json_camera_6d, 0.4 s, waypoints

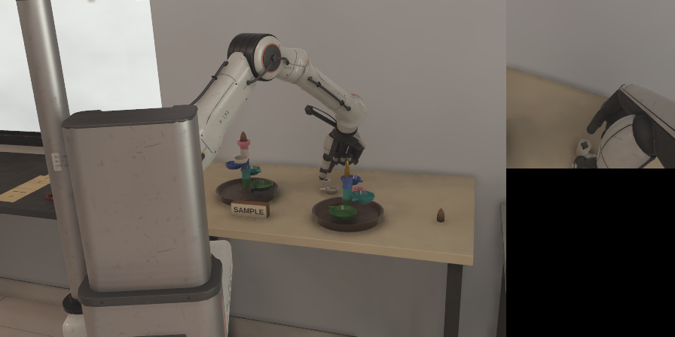R 234 6 1789, -28 85 44, 43 -31 85, 26, tips 21 34 176, 22 100 178, 9 62 105, -14 57 94, -30 55 85. Camera 668, -6 -94 -32
{"arm": {"position": [0.234, 0.006, 1.789], "rotation": [-0.862, -0.424, 0.278, 0.425, -0.306, 0.852], "gripper": 0.026, "thumb": [0.021, 0.034, 0.176], "index": [0.022, 0.100, 0.178], "middle": [0.009, 0.062, 0.105], "ring": [-0.014, 0.057, 0.094], "little": [-0.030, 0.055, 0.085]}}

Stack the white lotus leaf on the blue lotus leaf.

{"arm": {"position": [0.237, 0.033, 1.807], "rotation": [-0.852, -0.429, 0.300, 0.450, -0.307, 0.839], "gripper": 0.026, "thumb": [0.022, 0.034, 0.176], "index": [0.022, 0.099, 0.178], "middle": [0.009, 0.062, 0.105], "ring": [-0.014, 0.057, 0.094], "little": [-0.030, 0.055, 0.085]}}
